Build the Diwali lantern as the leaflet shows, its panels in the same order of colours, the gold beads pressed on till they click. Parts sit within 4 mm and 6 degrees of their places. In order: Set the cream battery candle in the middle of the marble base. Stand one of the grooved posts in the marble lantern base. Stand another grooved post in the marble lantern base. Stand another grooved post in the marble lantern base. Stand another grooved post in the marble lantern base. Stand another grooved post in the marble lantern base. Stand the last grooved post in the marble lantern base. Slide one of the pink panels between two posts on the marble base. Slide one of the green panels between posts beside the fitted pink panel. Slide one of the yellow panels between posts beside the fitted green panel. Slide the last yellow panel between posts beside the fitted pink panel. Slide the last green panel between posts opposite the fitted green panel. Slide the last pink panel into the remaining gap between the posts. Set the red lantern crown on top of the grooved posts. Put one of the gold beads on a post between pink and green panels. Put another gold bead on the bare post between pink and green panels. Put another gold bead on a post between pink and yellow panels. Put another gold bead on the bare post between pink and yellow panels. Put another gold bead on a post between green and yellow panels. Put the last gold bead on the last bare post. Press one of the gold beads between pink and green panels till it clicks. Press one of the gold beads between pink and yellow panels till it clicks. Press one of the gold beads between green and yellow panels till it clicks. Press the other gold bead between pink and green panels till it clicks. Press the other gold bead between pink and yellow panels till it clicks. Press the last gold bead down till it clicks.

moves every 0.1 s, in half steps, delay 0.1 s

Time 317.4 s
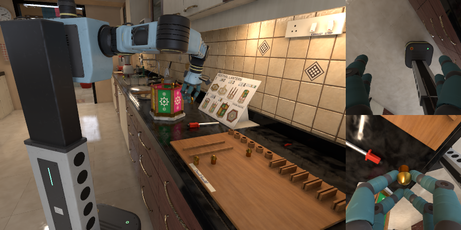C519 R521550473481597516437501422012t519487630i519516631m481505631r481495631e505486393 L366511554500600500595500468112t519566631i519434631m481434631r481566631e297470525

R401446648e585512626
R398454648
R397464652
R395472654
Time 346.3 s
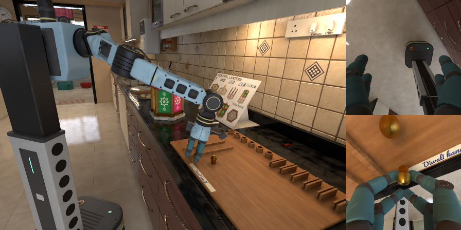C519 R522589403474597504485500401012t519486630i519515630m481506630r481495630e466505409 L334511573500600500595500468112t519566631i519434631m481434631r481566631e264471544

R454432614e457464464
R446440638e462476472
R441442649
R439444653
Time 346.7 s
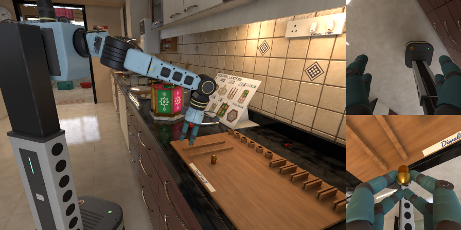C519 R517577418475597503485499401012t519486630i519515630m481506630r481495630e460499403 L333511572500600500595500468112t519566631i519434631m481434631r481566631e264470544

R439446653
R438446654e510492504
R438446654e518500510
R439446653
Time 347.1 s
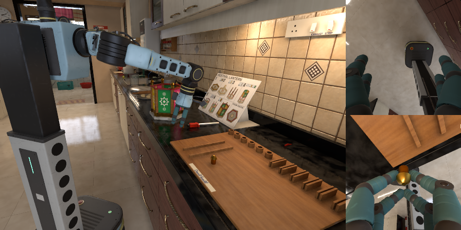C519 R508569442475597503485499401012t519486630i519515630m481506630r481495630e459496402 L333511573500600500595500468112t519566631i519434631m481434631r481566631e264470544

R439446653
R439446653e554500539
R439446653e564504552
R439446653
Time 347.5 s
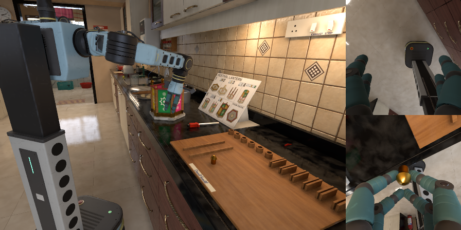C519 R501562462475597503485499401012t519486630i519515630m481506630r481495630e464496406 L333511573500600500595500468112t519566631i519434631m481434631r481566631e264470544

R439446653
R439446653
R439446653
R439444653
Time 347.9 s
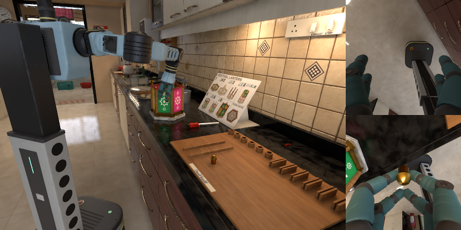C519 R491553489475597503485499401012t519486630i519515630m481506630r481495630e476495416 L333511573500600500595500468112t519566631i519434631m481434631r481566631e264470544

R438444654
R438444654
R439446650
R445450636
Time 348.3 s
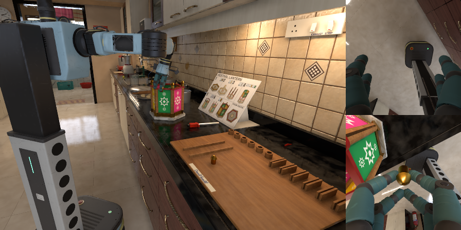C519 R482544512475597503485499401012t519486630i519515630m481506630r481495630e487491435 L333511573500600500595500468112t519566631i519434631m481434631r481566631e264470544

R453458615
R467470579
R481482543
R491492517503500500500
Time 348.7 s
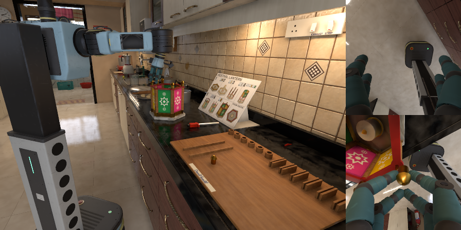C519 R475538531475597503485499401012t519486630i519515630m481506630r481495630e492487453 L333511573500600500595500468112t519566631i519434631m481434631r481566631e264470544

R496496504
hold
hold
R499514499
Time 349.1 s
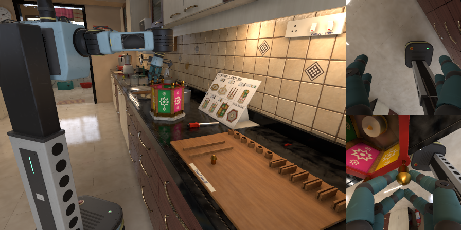C519 R474537533474597504485500401012t519486630i519515630m481506630r481495630e493487455 L333511573500600500595500468112t519566631i519434631m481434631r481566631e264470544

R499528499
R497538497
R497538497
R499528499501500499500
